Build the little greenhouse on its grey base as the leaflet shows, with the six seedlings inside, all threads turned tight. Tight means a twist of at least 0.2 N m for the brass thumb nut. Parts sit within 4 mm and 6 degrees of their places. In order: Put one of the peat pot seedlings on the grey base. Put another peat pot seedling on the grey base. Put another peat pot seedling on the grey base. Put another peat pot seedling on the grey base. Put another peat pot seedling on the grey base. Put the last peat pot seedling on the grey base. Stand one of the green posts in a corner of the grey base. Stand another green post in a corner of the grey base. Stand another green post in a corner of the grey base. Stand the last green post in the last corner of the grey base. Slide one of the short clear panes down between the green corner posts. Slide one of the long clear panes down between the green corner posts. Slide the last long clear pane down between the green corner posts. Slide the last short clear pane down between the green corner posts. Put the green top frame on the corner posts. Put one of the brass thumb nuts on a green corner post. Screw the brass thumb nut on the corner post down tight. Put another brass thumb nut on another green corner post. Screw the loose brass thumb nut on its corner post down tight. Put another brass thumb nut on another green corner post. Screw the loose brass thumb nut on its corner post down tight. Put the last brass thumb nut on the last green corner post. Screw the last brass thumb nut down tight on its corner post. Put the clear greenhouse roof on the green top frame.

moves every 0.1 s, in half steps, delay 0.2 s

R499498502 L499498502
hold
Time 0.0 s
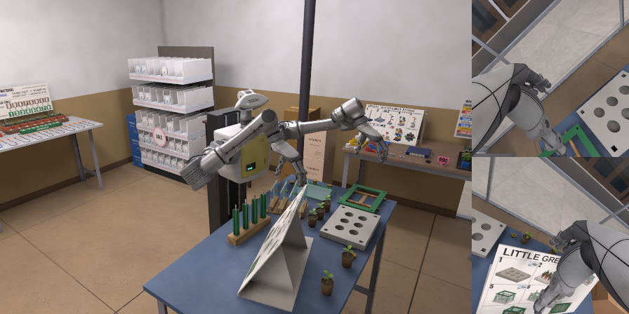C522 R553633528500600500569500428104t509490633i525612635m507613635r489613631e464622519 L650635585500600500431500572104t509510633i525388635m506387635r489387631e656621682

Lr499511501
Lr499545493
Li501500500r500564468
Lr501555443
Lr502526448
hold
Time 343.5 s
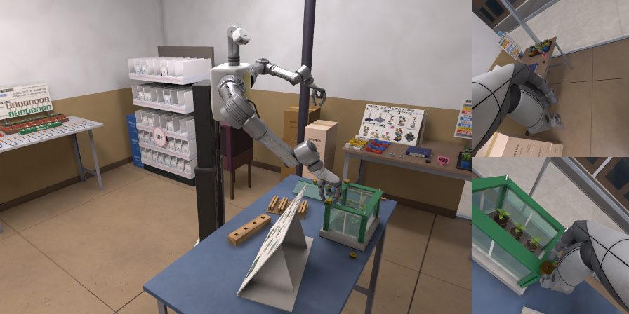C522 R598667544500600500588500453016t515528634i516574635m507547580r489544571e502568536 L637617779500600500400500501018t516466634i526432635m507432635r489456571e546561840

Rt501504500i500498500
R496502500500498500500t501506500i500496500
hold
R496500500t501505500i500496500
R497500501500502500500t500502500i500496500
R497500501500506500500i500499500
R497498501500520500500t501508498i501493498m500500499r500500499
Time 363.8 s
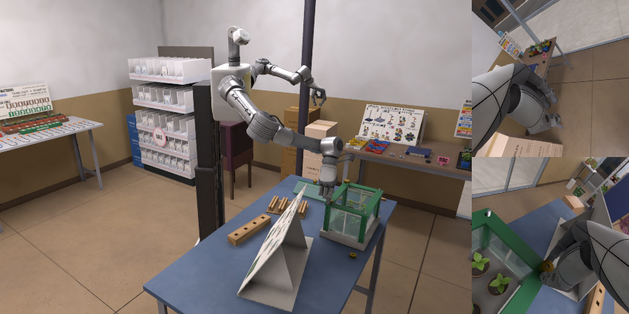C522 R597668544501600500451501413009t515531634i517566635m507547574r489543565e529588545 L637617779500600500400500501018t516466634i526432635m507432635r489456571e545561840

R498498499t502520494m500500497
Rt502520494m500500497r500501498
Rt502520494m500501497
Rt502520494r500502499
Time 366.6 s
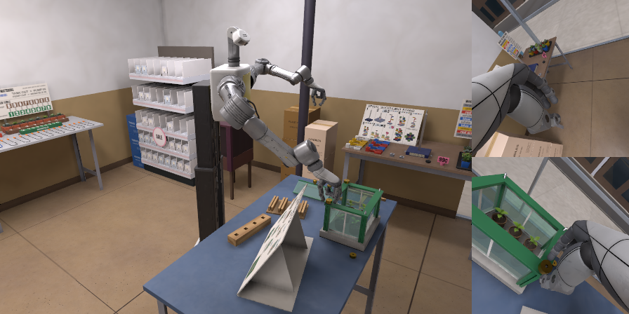C522 R598667544500600500588500453017t515527634i517574635m507547578r489543571e502568536 L637617779500600500400500501018t516466634i526432635m507432635r489456571e545561840

Rm500500502
hold
R496500503
hold
hold
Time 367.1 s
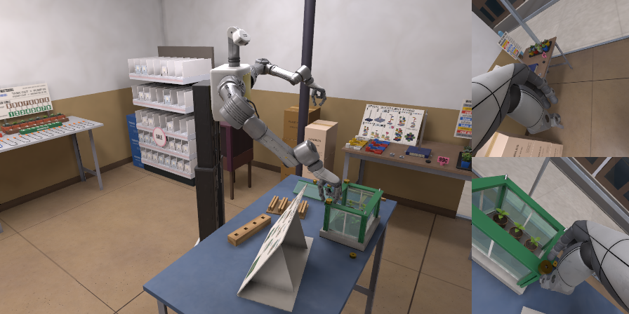C522 R598667544500600500588500453017t515527634i517574635m507547580r489543571e502569536 L637617779500600500400500501018t516466634i526432635m507432635r489456571e545561840

hold
R499500502500498500500t500503500i499497500
R499502502t501504500i500495500
R499502502t501504500i500495500
Rt500504500i500494500
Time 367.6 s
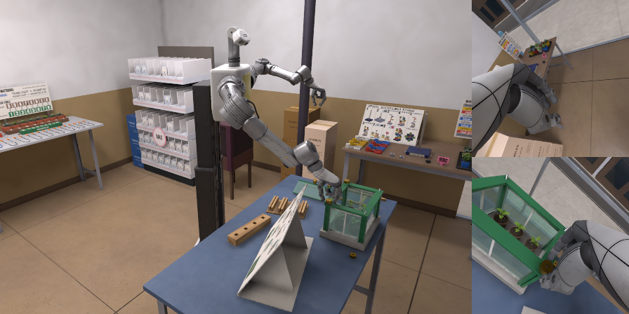C522 R598667544500600501589500454016t515528634i516573636m507547580r489543571e502569536 L637617779500600500400500501018t516466634i526432635m507432635r489456571e545561840

R498498499500502500500i500495500
R498498499500510500500t500499500i500499500
R497498501500532500500t500507498i501493497m500500499r500500499
R497500501500556500500t501515496i502486495m500500496r500500497
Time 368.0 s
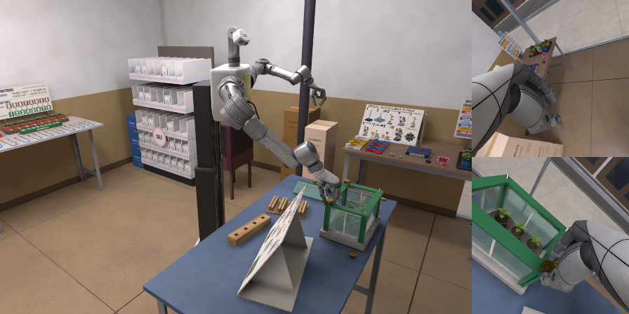C522 R598667544500600501588500452011t515531634i516568636m507547580r489543571e502569536 L637617779500600500400500501018t516466634i526432635m507432635r489456571e545561840

R499498502500574500500t502521494i503481493
R499498502499584502500t502520494r500500497
R499498502499588502500t502520494m500500497r500500497e560540515
R499498502499588502500t501519494m500500497r500500497
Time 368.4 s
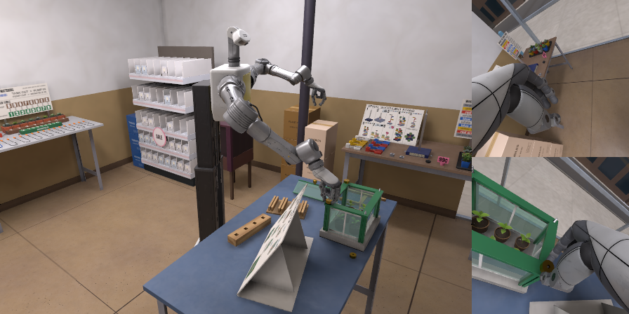C522 R598668544501600501559501419009t516532634i517567635m507547577r489543568e509576538 L637617779500600500400500501018t516466634i526432635m507432635r489456571e545561840

R499498502499588502500t501519494m500500497r500501497
R499498502498588504500t501519494m500500497r500501497e568538526
R499498502498588504500t501519494m500500497r500501497
R499498502498582504500t501519494m500500497r500501497
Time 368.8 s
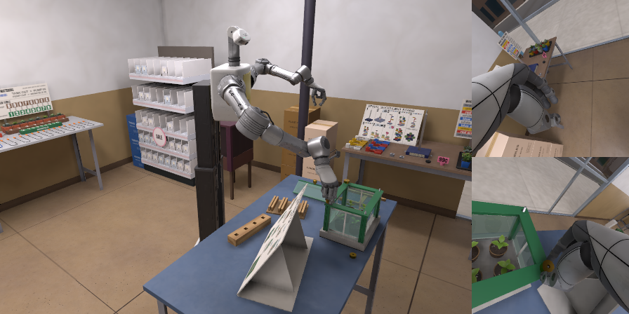C522 R598668544501600502497502400009t516532634i517567635m507547574r489544565e521584542 L637617779500600500400500501018t516466634i526432635m507432635r489456571e545561840

R499498502499552502500t501519494m500500497
Rt501519494m500500497r500501498
Rt501519494m500501498r500501499
Rt501519494m500501498r500502499
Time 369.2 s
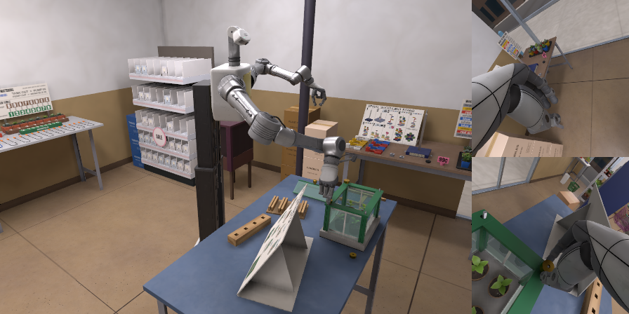C522 R598668544501600501452501412009t516532634i517567635m507547569r489545561e528589545 L638617779500600500400500501018t516466634i526432635m507432635r489456571e545561840

Rt501514496i502486496m500501499r500501500
Rt500505499i501495499m500499500r500499500
Rt500499500i500501500m500499501
R497494501500498500500
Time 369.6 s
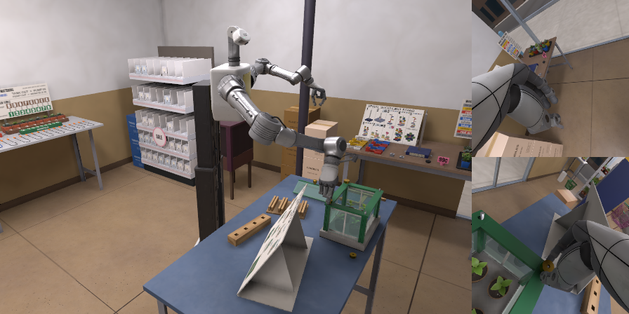C522 R598668544500600500452501412009t516532634i516568635m507548568r489546561e529589545 L637617779500600500400500501018t516466634i526432635m507432635r489456571e545561840

R496492500500492500500t500499500
R496494500500470500500t500499500i500500499
R496498500500446500500t500497500i500502500e473476483
R497498501501430498500t499497500i500503500
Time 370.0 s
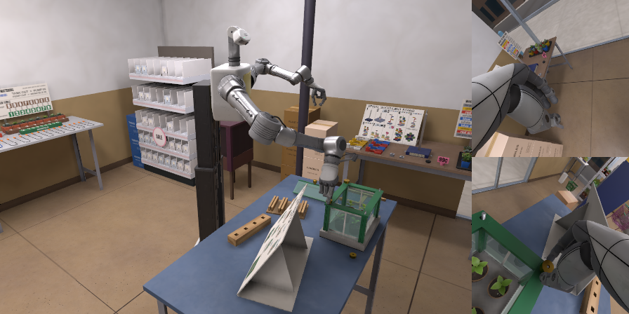C522 R598667544500600500457500410012t515530634i516569635m507547569r489545560e527587544 L637617779500600500400500501018t516466634i526432635m507432635r489456571e545561840

R497498501501424498500
R496498498501420498500t500499500m500500501r500500501
R496500498501426498500i500501500m500499504r500499504e448466482
R497500501501454498500i500501500m500500506r500499506
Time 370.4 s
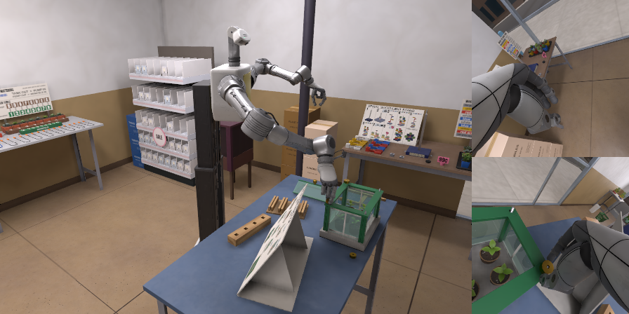C522 R598667544500600500516500401016t515528634i516572635m507547569r489545561e517581540 L637617779500600500400500501018t516466634i526432635m507432635r489456571e545561840

R497498501i500501500m500500507r500498507
Ri500501500m499500506r500499506
Rm499500505r500500505
Rt500501500i500499500m499500504
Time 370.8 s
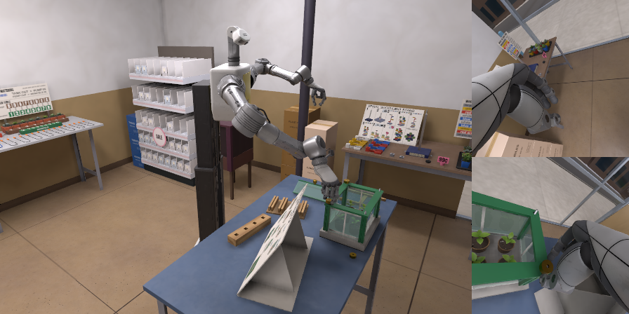C522 R597667544500600501535501406016t515528634i517574635m507547576r489543568e513578539 L637617779500600500400500501018t516466634i526432635m507432635r489456571e546561840

R498502499498496499500t501504500i500496500
R497504496
R496504498500498500500t501504500i500496500
Rt500499500i500496500
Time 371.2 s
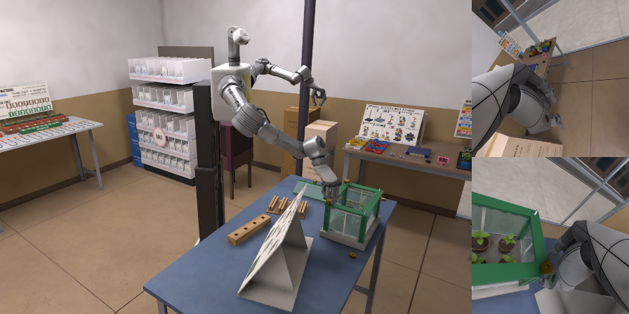C522 R598667544500600500537500407013t515530634i517572635m506547580r489544571e512578538 L637617779500600500400500501018t516466634i526432635m507432635r489456571e545561840

Ri500496500
Ri500495500
R498498499501504498500t500504499i500497499
R497498501501510498500t501512498i501490497m500500498r500500498
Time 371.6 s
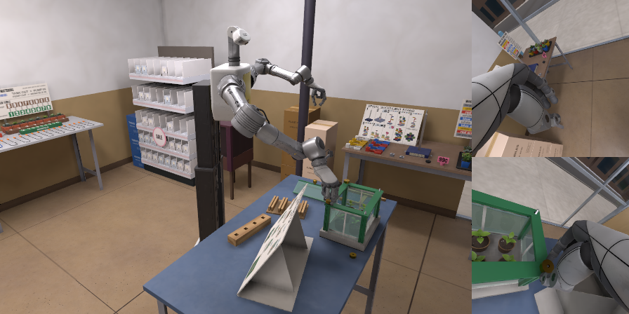C522 R597668544500600500537500407012t515529634i517568636m506547580r489544571e512578538 L637617779500600500400500501018t516466634i526432635m507432635r489456571e545561840

R499498502500532500500t502519495i503484494m500500496r500500497
R499498502500556500500t502520494i503482493r500500497
R500498500500572500500t502520494i503481493m500500497r500500497e555530520
R502498501499578502500t501519494m500500497r500500497
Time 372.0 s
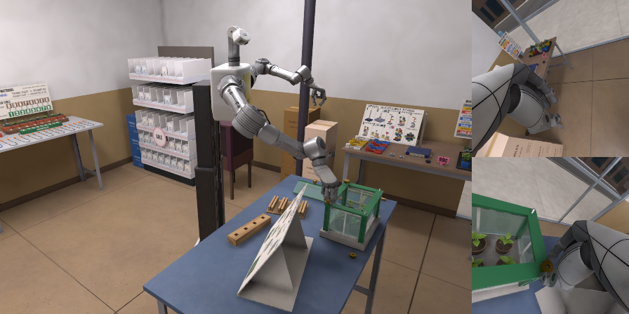C522 R597668544501600501521500402009t515532634i518567635m506547577r489544569e516581540 L637617779500600500400500501018t516466634i526432635m507432635r489456571e545561840

R501498503501580503500t501520494m500500497r500500497
R499498502501576503500t501520494m500500497r500501497
R499498502499548502500t501520494m500500497r500501497e538516518
Rt501520494m500500497r500501497
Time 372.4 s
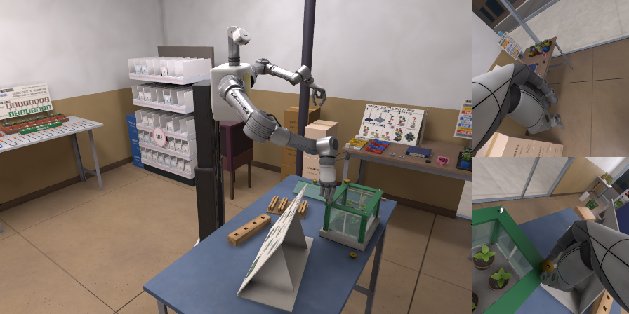C522 R597668544501600501458501409009t515532634i518566635m506547573r489544565e527588545 L637617779500600500400500501018t516466634i526432635m507432635r489456571e545561840

Rt501520494m500500497r500501497
Rt501520494m500500497
R498498499t501520494m500501497r500501498
R498498499500502500500t502520494r500501499
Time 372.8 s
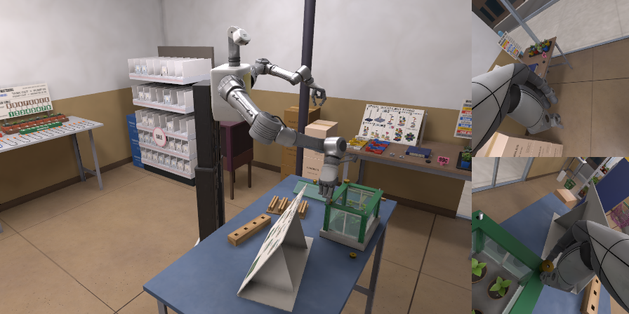C522 R597668544500600500451500413009t516532634i518566635m507547570r489545561e529588545 L637617779500600500400500501018t516466634i526432635m507432635r489456571e545561840

Rt501510497i501491497m500501500
R498498499500500500500t500501500i500500501m500499502r500499501
R498496499500498500500t500499500i500501500r500499501
R500494500500496500500
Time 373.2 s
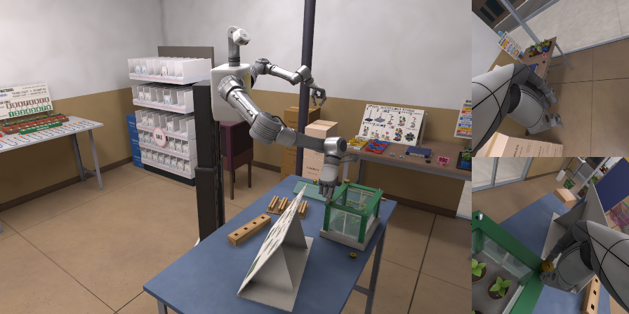C522 R597668544500600500451500413010t515532634i517567635m507548568r489546560e529588545 L637617779500600500400500501018t516466634i526432635m507432635r489456571e545561840

R499494502500482500500t500499500i500500499
R497494501500456500500i500501500
R497498501501436498500t499496500i500503500
R496498500501426498500
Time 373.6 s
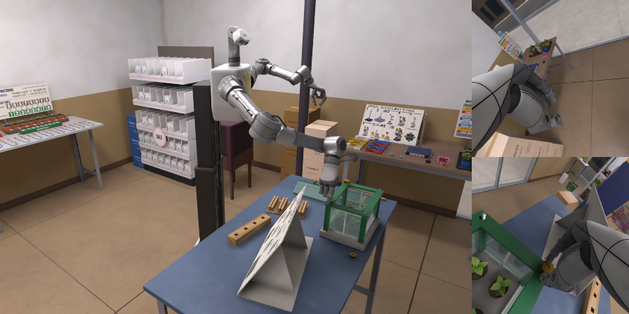C522 R598667544500600500466500406012t515530634i517569635m507547570r489545561e526586544 L638617779500600500400500501018t516466634i526432635m507432635r489456571e545561840

R496498500499424497500t500498500e452468479
R496498498499426497500i500502500m500500503r500499503
R497500501501444498500i499502500m500500506r500499506
R497500501501472498500m500500507r500499506
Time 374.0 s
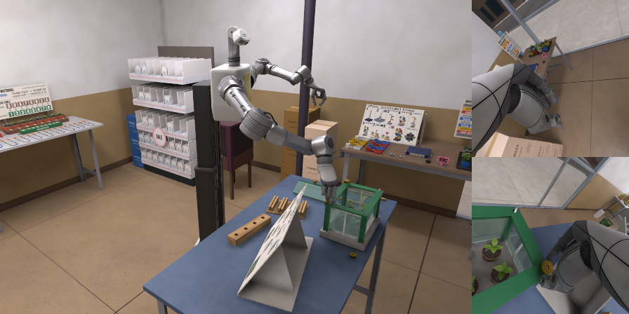C522 R598667544500600500514500401017t515527634i517572635m507547570r489545561e516580540 L637617779500600500400500501018t516466634i526432635m507432635r489456571e545561840

Rm500500503r500499506
Rm500500502r500499504
Rm500500502r500500503
R496500500t501504500i500497500m500500504r500500502
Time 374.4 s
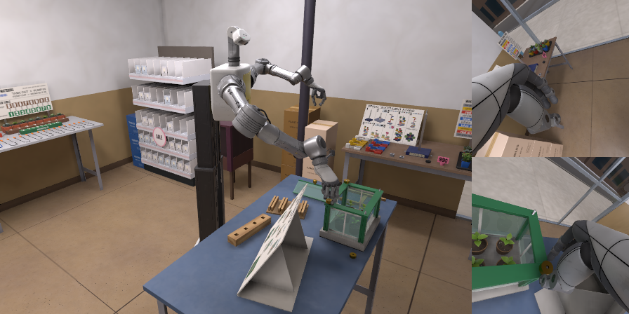C522 R598667544500600500533500405017t515527634i517574635m507547576r489544569e513579539 L637617779500600500400500501018t516466634i526432635m507432635r489456571e545561840

R496504500500498500500t501505500i500495500
R496506498t501505500m500501502
Rt501504500i500495500
R497500501500502500500t500499500i500495500
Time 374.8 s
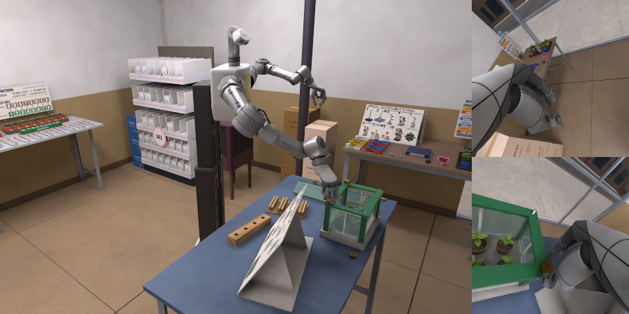C522 R597668544500600500533500406011t515531634i517570635m507547580r489543571e513579539 L637617779500600500400500501018t516466634i526432635m507432635r489456571e545561840

R497498501500504500500i500495500
R497500501500520500500t500506499i500495499
R500500500500544500500t502515496i502490496m500500497r500500497
R499500502502562501500t503523493i503484493e550524517
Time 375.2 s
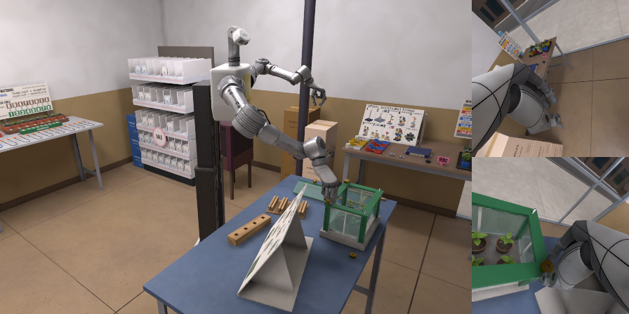C522 R597668544500600500530500405012t515529635i517567636m507547580r489543571e514580539 L637617779500600500400500501018t516466634i526432635m507432635r489456571e545561840

R499498502502568501500t502522493i503482493m500500496r500500497
R500498500499568502500t502521494m500500497r500500497
R500498500499568502500t502520494m500500497r500500497
R497498501499554502500t502520494m500500497r500500497
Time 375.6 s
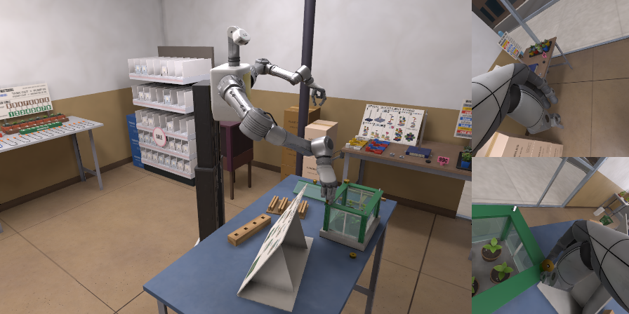C522 R597668544501600501486501401008t516533634i517567635m507547576r489543568e523585543 L637617779500600500400500501018t516466634i526432635m507432635r489456571e546561840

R497498501499526502500t502520494m500500497r500501497
Rt502520494m500500497r500501497
R498498499500502500500t502520494m500500497r500501497
Rt502520494m500500497r500501497
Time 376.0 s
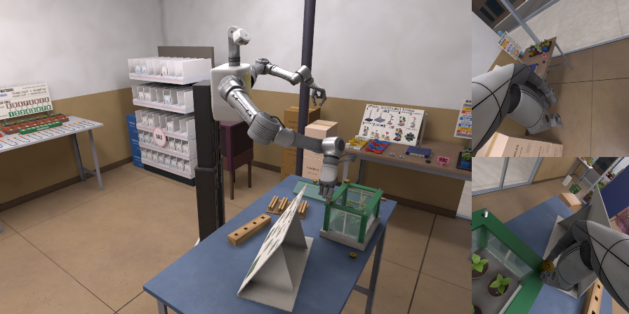C522 R597668544500600500457501410008t516533634i517567635m507548573r489544564e527588545 L637617779500600500400500501018t516466634i526432635m507432635r489456571e545561840

Rt502520494m500500497
Rt501510497i502490497m500500499r500501500
Rt500499500i500499500m500500502r500499502
R498496499500498500500i500501500m500500502
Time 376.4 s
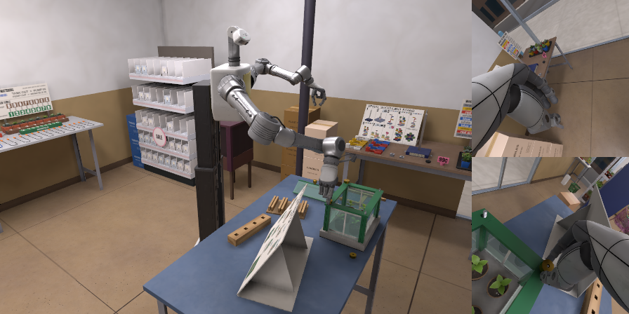C522 R597668544500600501456501410009t516532634i517568635m507548569r489545561e528588545 L637617779500600500400500501018t516466634i526432635m507432635r489456571e545561840

R498494499500496500500
R497492501500482500500t500500499i500501500
R497494501500456500500t500499500e480478487
R496496498498436499500t499496500i500504500
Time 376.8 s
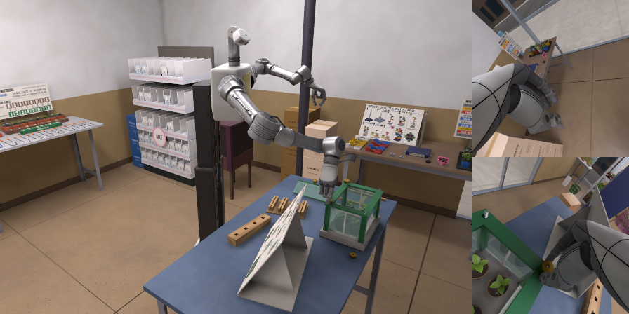C522 R598667544500600501466500406012t515531634i517570635m507548571r489544563e527587544 L637617779500600500400500501018t516466634i526432635m507432635r489456571e545561840

R496498500501428498500
R496500500501424498500i500502500
R498500499501422498500i500501500m500500502r500500503
R497498501501438498500m500500506r500499505e460468486
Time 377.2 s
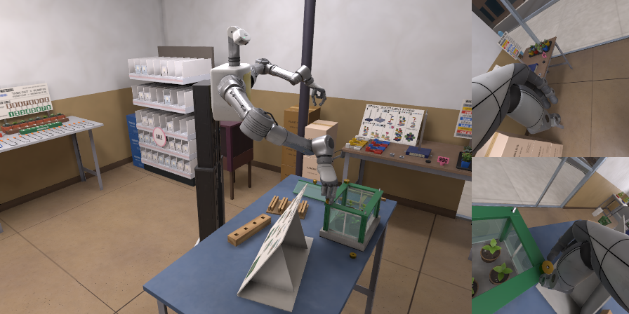C522 R598667544500600500512500401017t515527634i517573635m507548571r489544563e517581540 L637617779500600500400500501018t516466634i526432635m507432635r489456571e545561840

R497498501501470498500m500500507r500499506
R497498501501492498500i499501500r500500505
Rm499499503
Rm499500502r500500502
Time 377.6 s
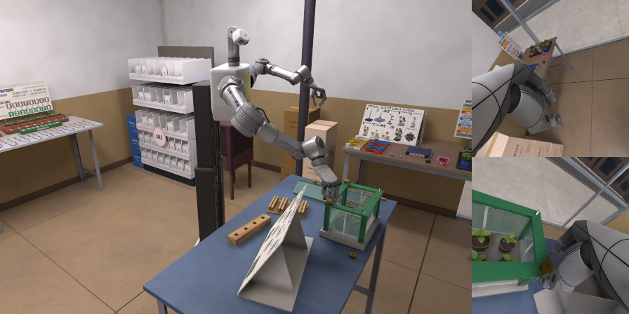C522 R597667544500600500540500408018t515527634i516574635m507547578r489543570e512577538 L637617779500600500400500501018t516466634i526432635m507432635r489456571e545561840

R498500499t501504500i500497500m500500502
R496502498501498498500t501505500i500495500
R496504498t501505500m500500501
Rt501504500i500495500
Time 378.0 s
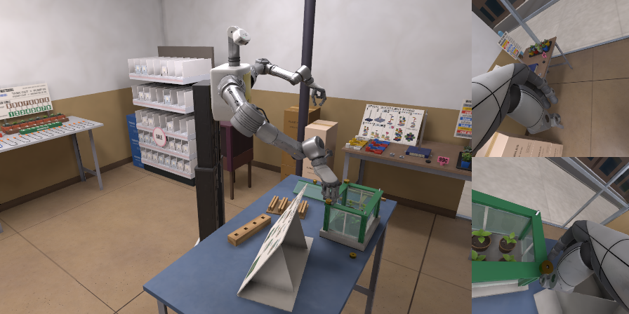C522 R597667544500600501540500408013t515530634i516571635m507547580r489543571e511577538 L637617779500600500400500501018t516466634i526432635m507432635r489456571e545561840

R497500501500502500500t500499500i500495500
R497498501500506500500t500499500i500497500
R500498500500520500500t501508498i501493498m500500499r500500499
R500500500500544500500t502517495i502487495m500500497r500500497
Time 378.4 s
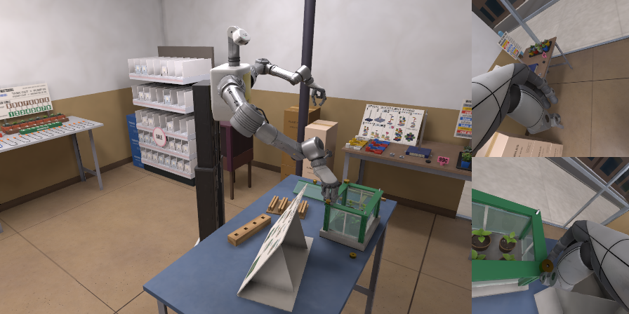C522 R597668544500600501538500408011t515530634i516568636m507547580r489543571e511578538 L637617779500600500400500501018t516466634i526432635m507432635r489456571e545561840

R499500502500564500500t502523493i503482493m500500496
R499498502499576502500t502521494r500500497
R500498500499580502500t502521494m500500497r500500497e559532524
R499498502499582502500t502520494m500500497r500500497
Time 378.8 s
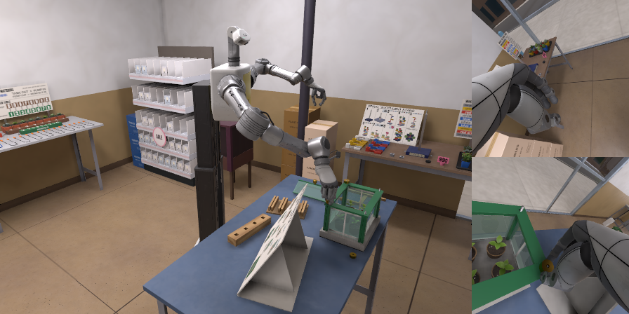C522 R597668544501600501496501400008t516532634i517567635m507547577r489543568e519584541 L637617779500600500400500501018t516466634i526432635m507432635r489456571e545561840

R497498501499564502500t502521493m500500497r500500497
R498498499499532502500t502520493m500500497r500501497
R498498499t502520493m500500497r500501497
Rt502520494m500500497r500501497
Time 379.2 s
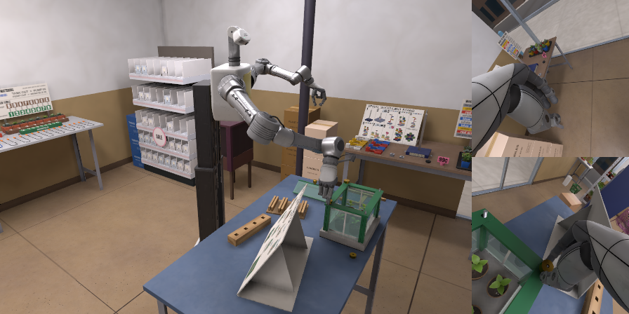C522 R597668544501600500454501411008t516532634i517567635m507547573r489544564e527588545 L637617779500600500400500501018t516466634i526432635m507432635r489456571e545561840

Rt502520494m500500497r500501498
Rt502520494m500500497r500501498
Rt502521493m500501498r500502499
R499498497t502521493m500501498
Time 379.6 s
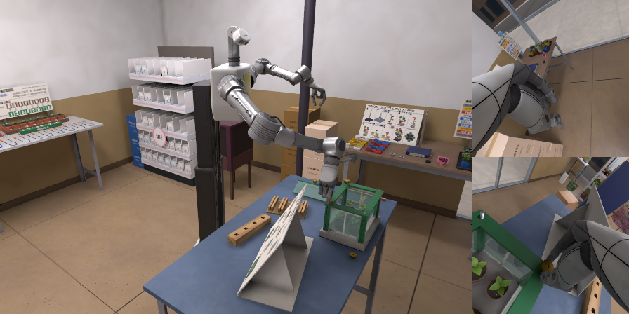C522 R597668544500600500454500411009t516532634i517567635m507547569r489545561e528589545 L637617779500600500400500501018t516466634i526432635m507432635r489456571e545561840

Rt502520493
Rt502520494
Rt502521493
Rt502521494
Rt501516496i502487496
Rt501505499i501496499
Rt500499500i500501500
R498496499500498500500
R500494500500492500500i500501500
R500494500500470500500t500500499i500501500
